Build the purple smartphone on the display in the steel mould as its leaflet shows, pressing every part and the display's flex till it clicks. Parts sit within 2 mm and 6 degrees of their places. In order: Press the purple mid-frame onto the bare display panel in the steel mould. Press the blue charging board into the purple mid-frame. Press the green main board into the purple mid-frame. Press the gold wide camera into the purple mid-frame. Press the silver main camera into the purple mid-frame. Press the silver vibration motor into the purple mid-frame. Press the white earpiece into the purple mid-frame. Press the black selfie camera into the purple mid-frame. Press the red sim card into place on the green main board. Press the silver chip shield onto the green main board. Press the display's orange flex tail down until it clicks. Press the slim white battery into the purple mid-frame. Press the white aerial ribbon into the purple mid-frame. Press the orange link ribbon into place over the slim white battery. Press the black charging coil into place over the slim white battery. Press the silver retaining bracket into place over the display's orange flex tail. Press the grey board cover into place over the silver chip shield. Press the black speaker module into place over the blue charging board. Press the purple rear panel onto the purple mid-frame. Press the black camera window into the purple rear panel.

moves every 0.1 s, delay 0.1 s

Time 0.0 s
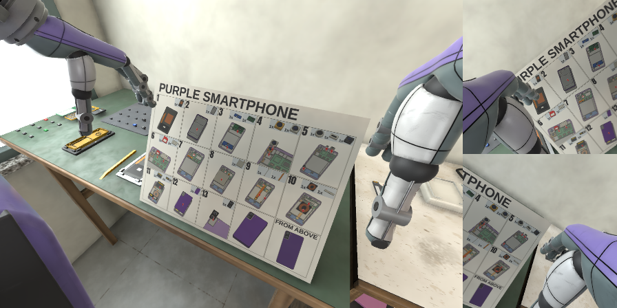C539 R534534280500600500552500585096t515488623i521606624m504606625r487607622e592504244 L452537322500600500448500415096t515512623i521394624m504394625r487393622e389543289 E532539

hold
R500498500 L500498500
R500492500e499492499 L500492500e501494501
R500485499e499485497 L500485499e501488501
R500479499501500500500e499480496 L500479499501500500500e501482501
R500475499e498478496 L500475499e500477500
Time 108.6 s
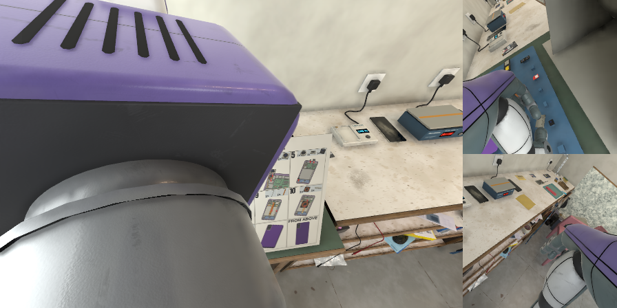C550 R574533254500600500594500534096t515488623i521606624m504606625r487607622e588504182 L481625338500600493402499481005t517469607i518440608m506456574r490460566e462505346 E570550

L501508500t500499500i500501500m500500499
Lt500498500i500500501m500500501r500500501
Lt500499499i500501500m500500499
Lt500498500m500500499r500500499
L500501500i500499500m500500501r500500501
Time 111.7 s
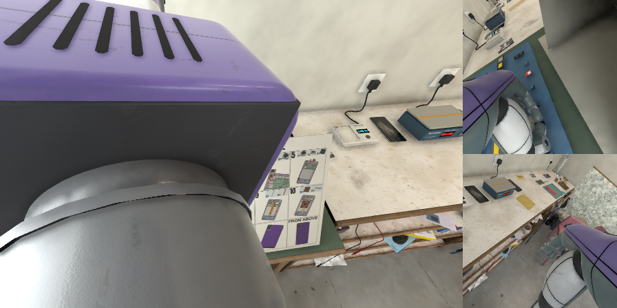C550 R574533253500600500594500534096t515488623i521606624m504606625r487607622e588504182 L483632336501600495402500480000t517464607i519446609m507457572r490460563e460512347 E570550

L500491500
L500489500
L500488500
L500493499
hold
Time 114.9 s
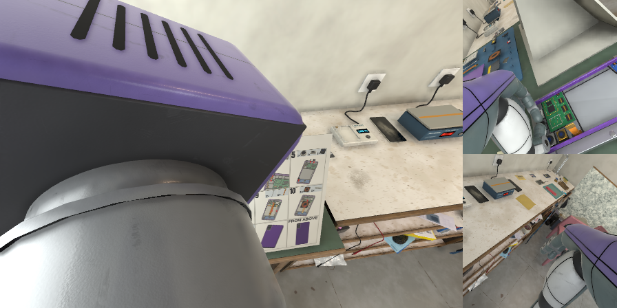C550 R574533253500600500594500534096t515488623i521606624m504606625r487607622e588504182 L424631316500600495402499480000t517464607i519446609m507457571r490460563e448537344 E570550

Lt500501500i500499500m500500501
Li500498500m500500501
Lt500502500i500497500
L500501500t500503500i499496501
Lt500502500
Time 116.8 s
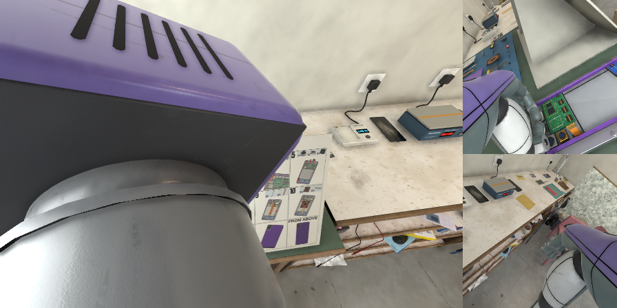C550 R574533254500600500594500534096t515488623i521606624m504606625r487607622e588504182 L425630316503600493401502485000t517461605i519446606m506457572r490460564e448537344 E570550

L501502501t500503502i500497502m500500503r500500503
L500502500t500500501i500501500r500500501
L500502500t501497499i501504498m500500498r500500498
Lt500499501i499500501m500499500r499500500
L500501500i499498501r500500501
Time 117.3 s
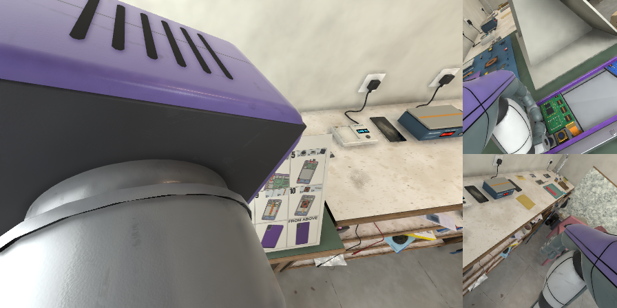C550 R574533253500600500594500534096t515488623i521606624m504606625r487607622e588504182 L425631316505600492401503486000t518462606i519446607m507457574r490460566e447538344 E570550

Lm500500502r500500501
hold
hold
Lt500501500
hold
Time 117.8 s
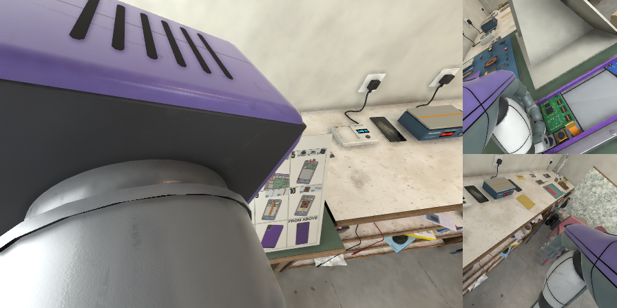C550 R574533253500600500594500534096t515488623i521606624m504606625r487607622e588504182 L425631316505600492401503486000t518462606i519444608m507457575r490460566e447538344 E570550

L501494500t500507500i500495500
L502483500t500506500
L513477504
L530479509500499500500
L544485513500499500500i499499500
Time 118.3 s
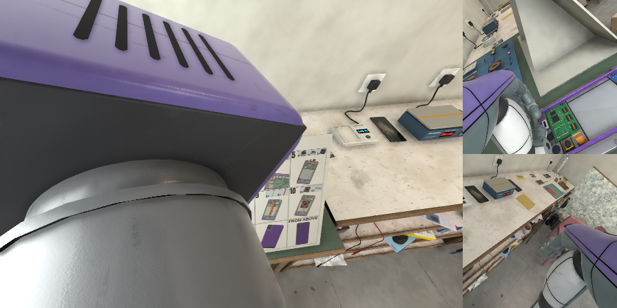C550 R574533253500600500594500534096t515488623i521606624m504606625r487607622e588504182 L428625317504600492401503486005t518467606i519439608m507457575r490460566e450532345 E570550

L549493515
L551498516500499500500
L551499516
L551499515501499500500
L550500515
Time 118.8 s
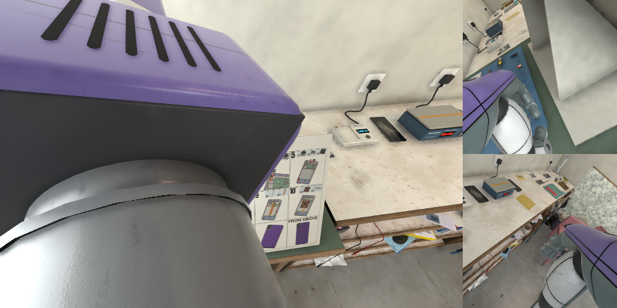C550 R574533253500600500594500534096t515488623i521606624m504606625r487607622e588504182 L454621325504600492401502484005t518468606i518438608m507457575r490460566e459512347 E570550

L551500515500499500500
L550499515500499500500
L552499516501499500500
L551500516
L550500515
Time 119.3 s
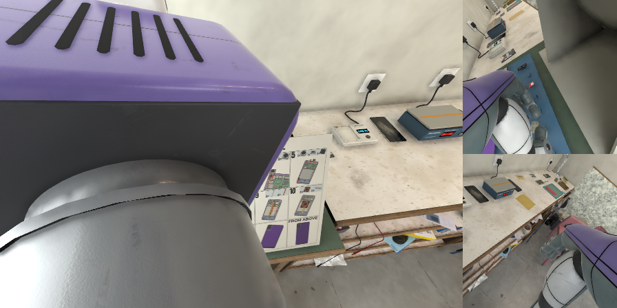C550 R574533253500600500594500534096t515488623i521606624m504606625r487607622e588504182 L482622333503600494401502483005t518468606i518438608m507457575r490460566e462502345 E570550

L551500515501499500500
L548504514
L545512514501499500500
L533517510
L515517504
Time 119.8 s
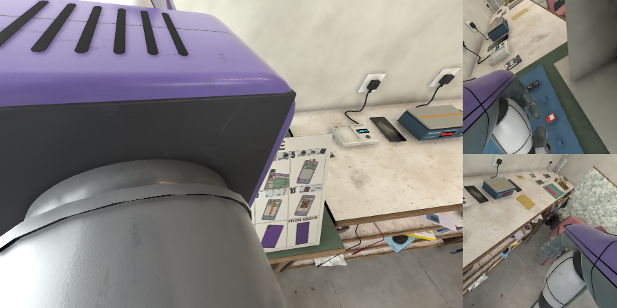C550 R574533253500600500594500534096t515488623i521606624m504606625r487607622e588504182 L509624341502600495402501482005t518468606i518438608m507457575r490460566e462507346 E570550

L503513501
hold
hold
hold
L501503496
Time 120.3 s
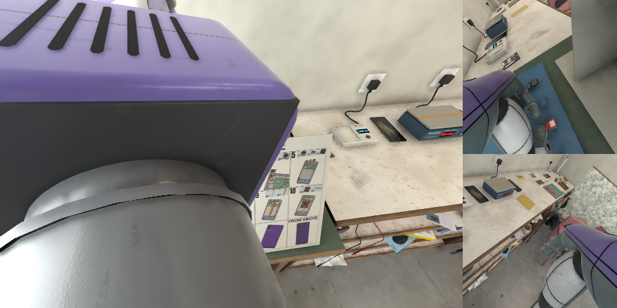C550 R574533253500600500594500534096t515488623i521606624m504606625r487607622e588504182 L513629342502600495402501481005t518468606i518438608m507457575r490460566e462513348 E570550

L501505492
L501506493500499501500
L501505497
L500504499500500500500
L500503500
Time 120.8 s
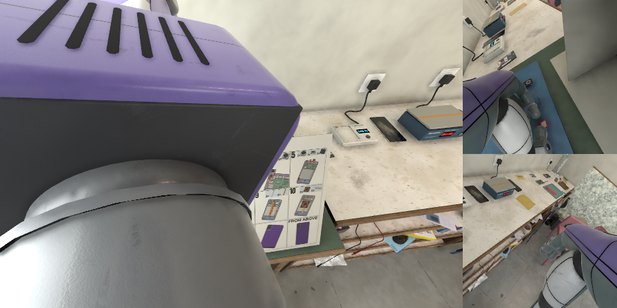C550 R574533253500600500594500534096t515488623i521606624m504606625r487607622e588504182 L513632340501600495402500481005t518468606i518438608m507457575r490460566e462516348 E570550

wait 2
Lt500498500i500502500
Lt500498499i500502499m500500499r500500499
Lt500498500i500502500r500500501
Lt500496500i501504500
Lr500500501
Lt500501500i500501499
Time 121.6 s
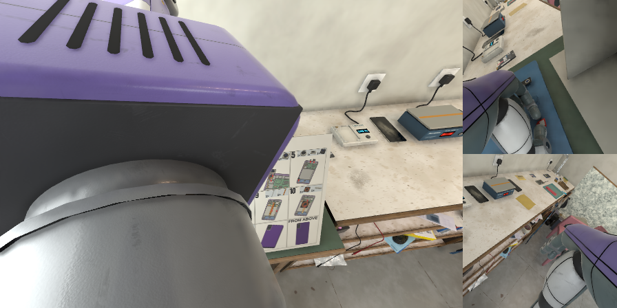C550 R574533253500600500594500534096t515488623i521606624m504606625r487607622e588504182 L513633340502600495402501481002t518465606i518441608m507457574r490460566e462517348 E570550

Lt500500499i500501499m500500499r500500498
Li500502499m500500498r500500497
Lm500500497
Lr500499498
Lm500500503r500500502
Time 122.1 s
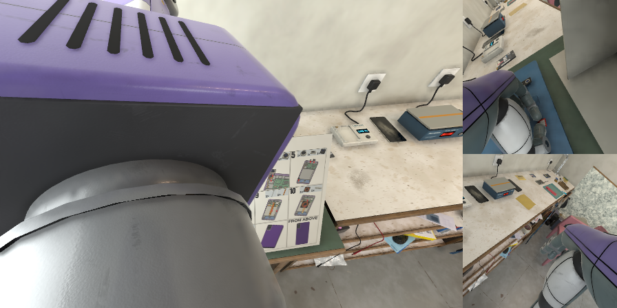C550 R574533253500600500594500534096t515488623i521606624m504606625r487607622e588504182 L513633340502600495402501481000t518465606i519443607m507457572r490460564e462517348 E570550

L500499500t500499500i500501500m500500502r500500501
L500497500t500499501i500500501m500500503r500500503
L500494500t500499500i500501500m499500500r500500501
L500492500m500500499r500500499
L500492500t500499500i500499500m500500501r500501500
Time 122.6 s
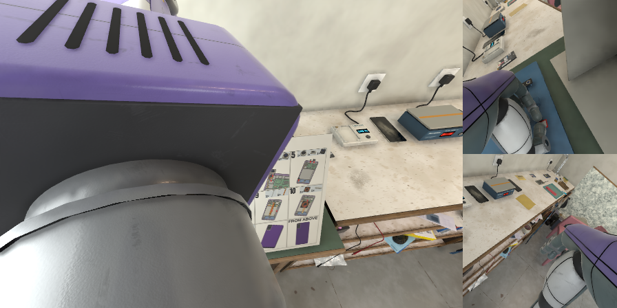C550 R574533253500600500594500534096t515488623i521606624m504606625r487607622e588504182 L513631340502600495402501481000t518464606i519444608m507457574r490460566e462515348 E570550

Li500499500
Lr500500501
L500500500
hold
hold
L500497500
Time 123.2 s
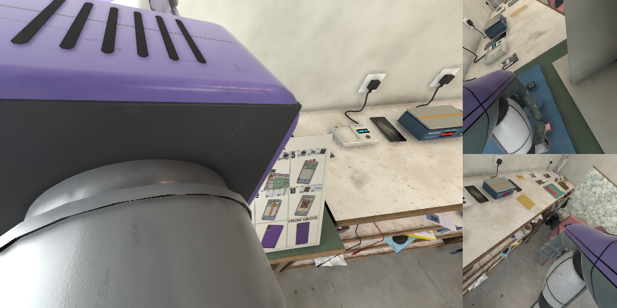C550 R574533253500600500594500534096t515488623i521606624m504606625r487607622e588504182 L514629340502600495402501481000t518463606i519443608m507457574r490460566e463513348 E570550

L500494500
L500494499
hold
hold
L500505505500504500500t500502500i500498500
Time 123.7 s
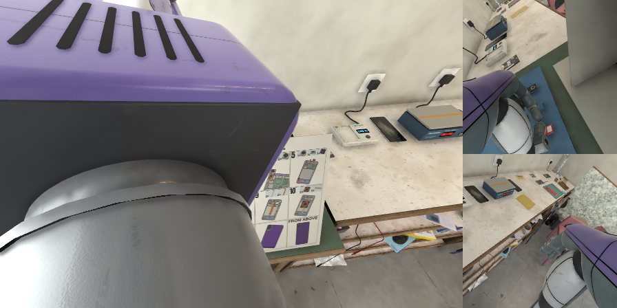C550 R574533253500600500594500534096t515488623i521606624m504606625r487607622e588504182 L513627340502600495402501481000t518463606i519443608m507457574r490460566e463510348 E570550

L500509509500507500500t500505500i499495500
L500506506500505500500
L500502502
hold
hold
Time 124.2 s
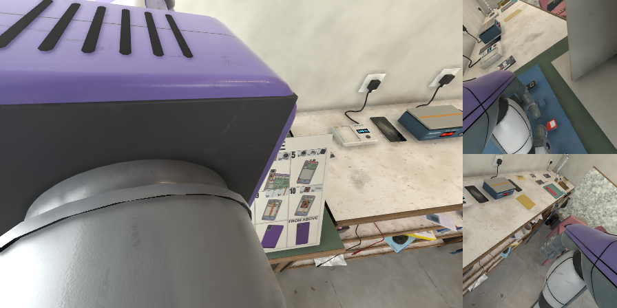C550 R574533253500600500594500534096t515488623i521606624m504606625r487607622e588504182 L514629342501600495401501488005t518467606i518439608m507457575r490460566e461513348 E570550

L500503495
L500505491
L500506494
L501505498
L500504500
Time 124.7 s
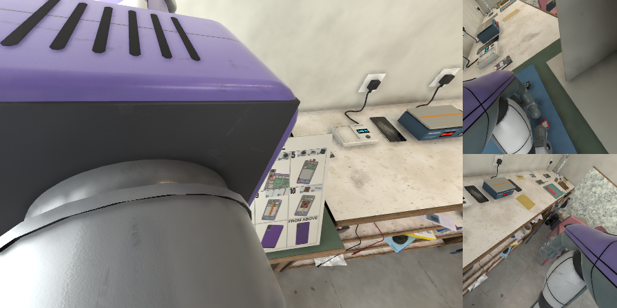C550 R574533253500600500594500534096t515488623i521606624m504606625r487607622e588504182 L514631340501600495401501488005t518468606i518438608m507457575r490460566e461515348 E570550

L500503500
hold
L500500500
hold
Lt500499500i500501500
Lm500500498r500500498
Lm499500500r501500500
Lt500499500i500501500m500500498r500500499
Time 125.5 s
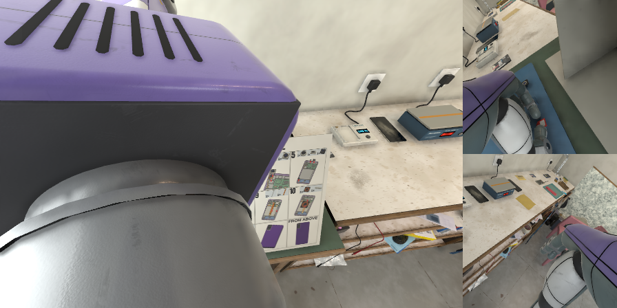C550 R574533253500600500594500534096t515488623i521606624m504606625r487607622e588504182 L514633340501600495401501488004t518467606i518439608m507457574r490460565e461517348 E570550

Lt500496500i501504500m500500501r500500501
Lt500499500i500502500m500499500
Li500501499m500500499r500500499
Lt500498500i500502500m500500501r500500501
Lt500501500i500502500m500501500r500500499
Li500502500m500500499r500500499
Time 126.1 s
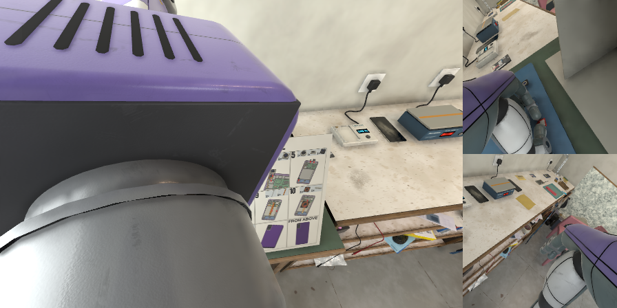C550 R574533253500600500594500534096t515488623i521606624m504606625r487607622e588504182 L514632340501600495401501488001t518465606i518442607m506457573r490460565e461517348 E570550

Lt500501500i500501500m500500501r500500501
Lt500499499i500501499m500499500r500499500
Lt500498500i500500501m500500501r500500501
Li500501500
Lt500499500m500500499r500500499
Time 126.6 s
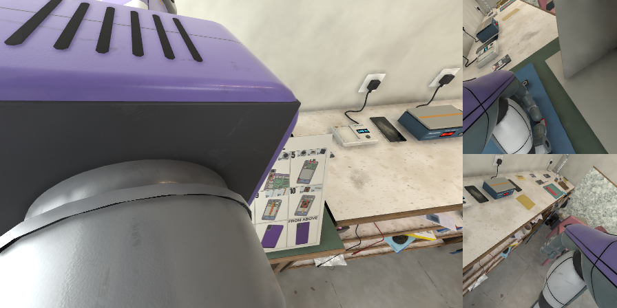C550 R574533253500600500594500534096t515488623i521606624m504606625r487607622e588504182 L514632340501600495401501488000t518465606i519444608m506457573r490459565e461517348 E570550

L500499500t500499501i500500499m500500501r500500501
L500496500t500499500i500501499m500499500r499500500
L500493500i500499500m500500501r500500501
L500490500
L500488500
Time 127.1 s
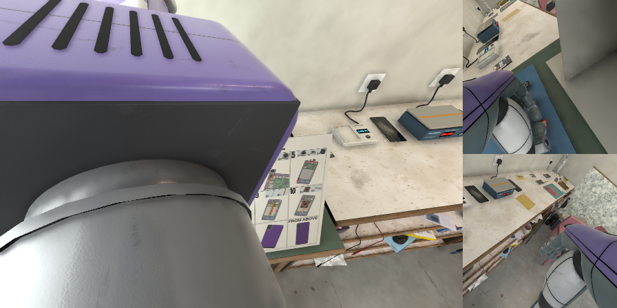C550 R574533253500600500594500534096t515488623i521606624m504606625r487607622e588504182 L514631340501600495401501488000t518463606i519444607m507456574r490460566e462515348 E570550

L500491500
L500496500
hold
hold
L501504504499505500500t499503500i499497500
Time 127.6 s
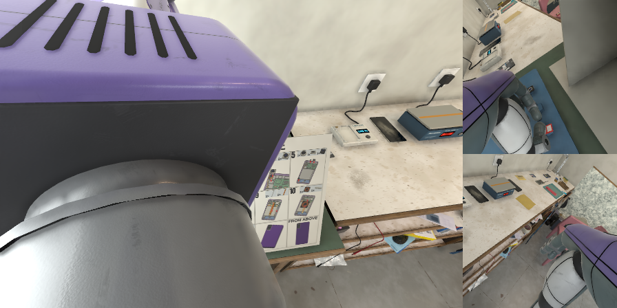C550 R574533254500600500594500534096t515488623i521606624m504606625r487607622e588504182 L514627340501600495401501488000t518463606i519443608m507457574r490459566e462511347 E570550

L502508508499508500500t499505500i499495500
L501507507500506500500
hold
hold
hold
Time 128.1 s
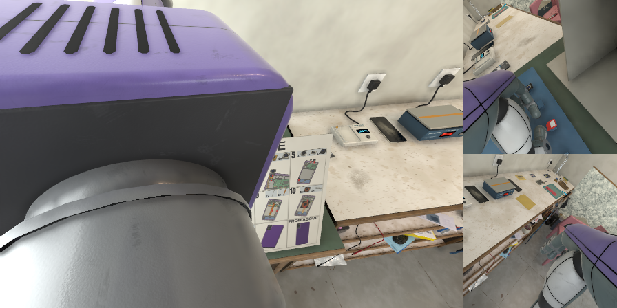C550 R574533253500600500594500534096t515488623i521606624m504606625r487607622e588504182 L514629342501600494400501496005t517467606i518438608m507457574r490459566e460514347 E570550

L499503495
L499506492
L499506494
L500505498
L500504500
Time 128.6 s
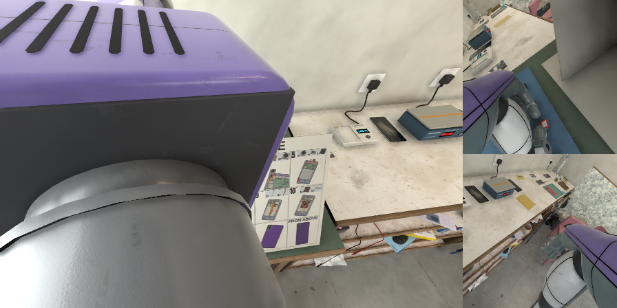C550 R574533253500600500594500534096t515488623i521606624m504606625r487607622e588504182 L514631340501600494400501496005t517468606i518438608m507457574r490459566e460516348 E570550

L500503500
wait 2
Lt500498500i500502500
Lm500500499r500500499
Lm499500500r500501500
Lr500500499
Lm500500499r500500499
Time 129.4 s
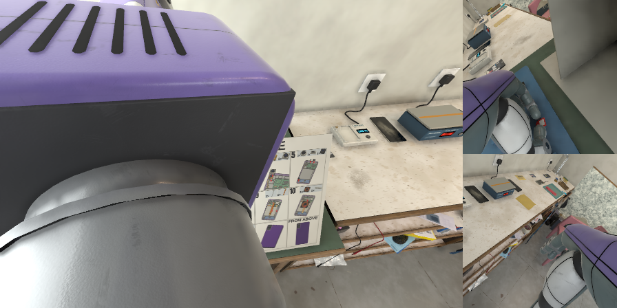C550 R574533254500600500594500534096t515488623i521606624m504606625r487607622e588504182 L514633340501600495400501496003t517466606i518440608m506457574r490460566e460518348 E570550

Lt500497500i500504500m500500501r500500501
Lt501500500i500502500m500499500r500500501
Li500502499m500500499r500500499
Lm500499500r500499500
Lt500500499i500502499m500500499r500500499
Lt500499500m500500499r500500499
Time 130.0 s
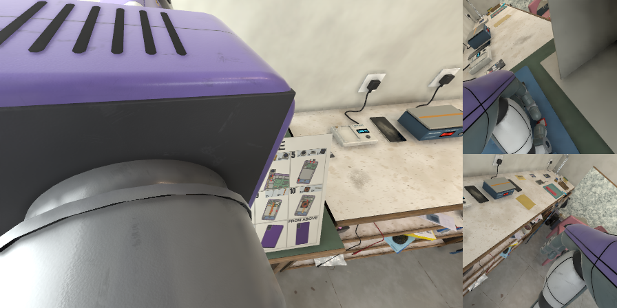C550 R574533253500600500594500534096t515488623i521606624m504606625r487607622e588504182 L514633340501600495400501496001t518465606i518442607m506457573r490460565e460517348 E570550

Lt499500500i500500501m500500501r500500501
Lt500499500i500501500m500500501r500500499
Lt500499501i500500501m500500502r500500501
Lt500499500i500501500
L500499500m500500499r500500499
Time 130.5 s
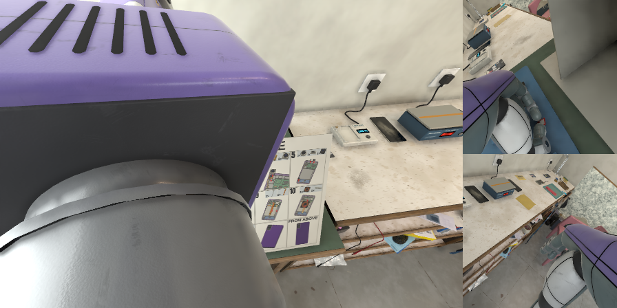C550 R574533253500600500594500534096t515488623i521606624m504606625r487607622e588504182 L514633340501600495400501496000t518465606i519443608m506457573r490459565e460517348 E570550

L500498500t500499499i500501499m500500498
L500495500i500501499m500500497r500500498
L500492500r500500498
L500489500m500500502r500500502
L500488500m500500501r500500501
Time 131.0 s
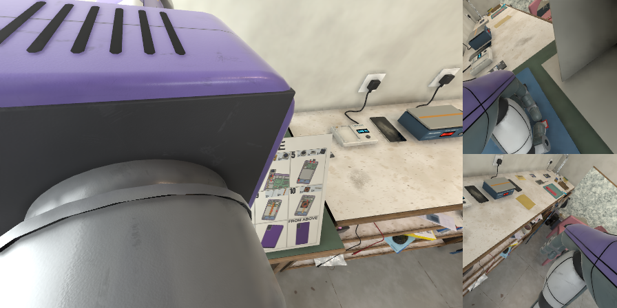C550 R574533253500600500594500534096t515488623i521606624m504606625r487607622e588504182 L514630340501600495400501496000t518463605i519444607m506457571r490459563e460515348 E570550

L500493499
L500498500m500500498r500500498
hold
hold
L501504505500501500500
L501508509500503500500t500501501i500499501m500500501r500500501
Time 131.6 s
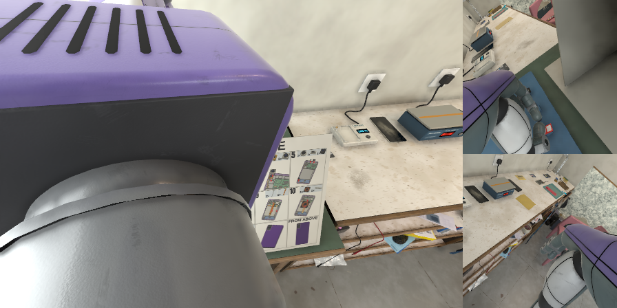C550 R574533253500600500594500534096t515488623i521606624m504606625r487607622e588504182 L514627340501600495400501496000t518463605i519444607m506457571r490460563e461512347 E570550

L500506506t500503501i500496501m500500502r500500502
L500502502500501500500t500504501i499495501r500500503
Li499495500m500500502
Lt500502500m500500502
Lt500502500
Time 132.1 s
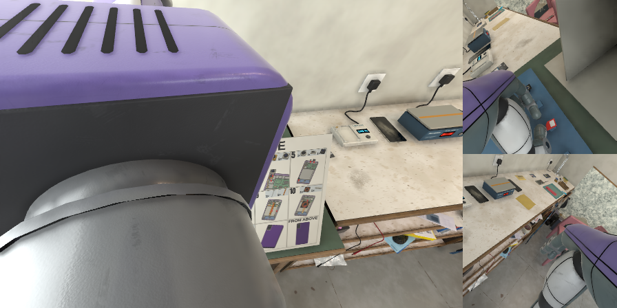C550 R574533253500600500594500534096t515488623i521606624m504606625r487607622e588504182 L514629342501600495400501499003t518467606i518439608m507457573r490460565e460514347 E570550

L500502495500499500500
L500505491500498500500
L500506493500498500500e495508500
L499505498e496507500
L500504500
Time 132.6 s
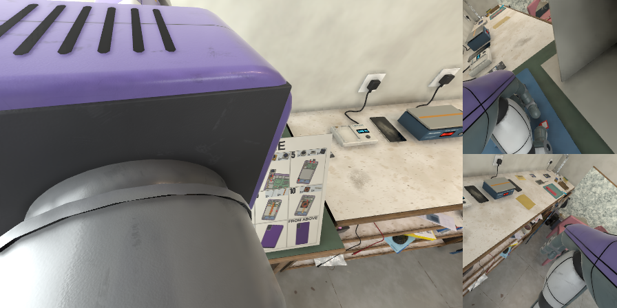C550 R574533253500600500594500534096t515488623i521606624m504606625r487607622e588504182 L514631340501600494400501497006t518468606i518438608m507457574r490460566e459517348 E570550

L500503500
L500502500
hold
hold
Lt500497500i500503500
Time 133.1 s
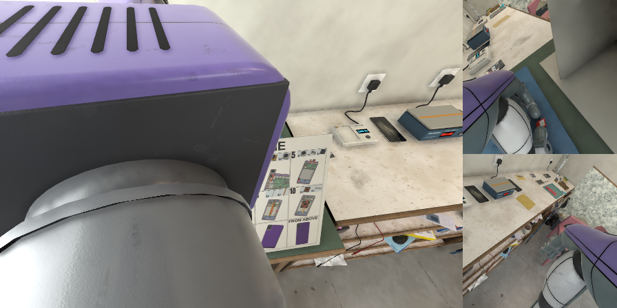C550 R574534254500600500594500534096t515488623i521606624m504606625r487607622e588505182 L514633340501600494400501497006t518468606i518438608m507457574r490460566e458518348 E570550

Lt500495500i501505500
hold
Li500504500
Lt500503500i500501500
Lt500501499i500502499m500500498r500500499
Lm500500497r500500497
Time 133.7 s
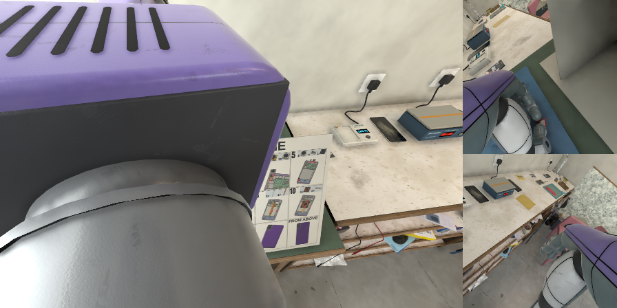C549 R575533254500600500594500534096t515488623i521606624m504606625r487607622e588504182 L515632341501600495400501497001t517465607i518442608m507457574r490460566e460518349 E570550

Lt500498499i500502499m500500497
Li500502499m500500497r500500497
Lt500497501i500500501m500500503r500500503
Lt500499500i500501500m500500502r500500502
Lt500499501i500499501m500499503r500500503
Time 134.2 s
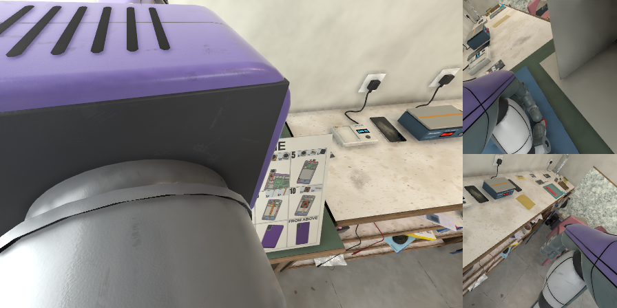C549 R575533254500600500594500534096t515488623i521606624m504606625r487607622e588504182 L515632341501600495400501497000t518464606i519445607m507457571r490460563e460518349 E570550

L500500500t500500499i500501500
L500499500t500499499i500502499m500500499r500500499
L500498500m500500497r500500497
L500497500t500499500
Lt500499501i500498501m499500502r500500502
